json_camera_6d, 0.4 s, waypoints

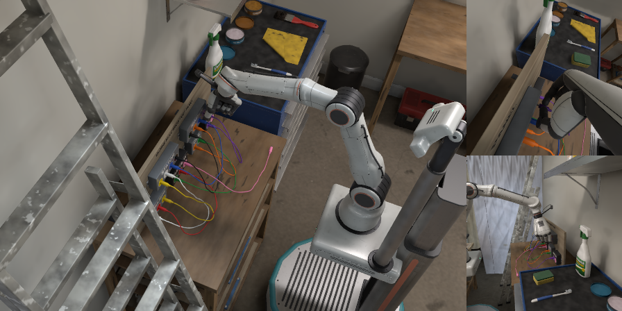R -96 -151 2071, -45 69 58, 36 -45 82, 0, tips 25 52 154, 26 77 157, 9 64 89, -15 61 79, -31 60 72. Base. Camera 1737, 5 -61 -79
{"arm": {"position": [-0.096, -0.151, 2.071], "rotation": [-0.818, -0.573, 0.047, 0.362, -0.450, 0.817], "gripper": 0.000, "thumb": [0.025, 0.052, 0.154], "index": [0.026, 0.077, 0.157], "middle": [0.009, 0.064, 0.089], "ring": [-0.015, 0.061, 0.079], "little": [-0.031, 0.060, 0.072]}, "base": [0.000, 0.000, 0.000]}

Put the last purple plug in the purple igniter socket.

{"arm": {"position": [-0.099, -0.152, 2.071], "rotation": [-0.818, -0.574, 0.043, 0.360, -0.451, 0.817], "gripper": 0.000, "thumb": [0.026, 0.062, 0.150], "index": [0.028, 0.067, 0.151], "middle": [0.009, 0.065, 0.088], "ring": [-0.015, 0.062, 0.078], "little": [-0.031, 0.060, 0.072]}, "base": [0.000, 0.000, 0.000]}
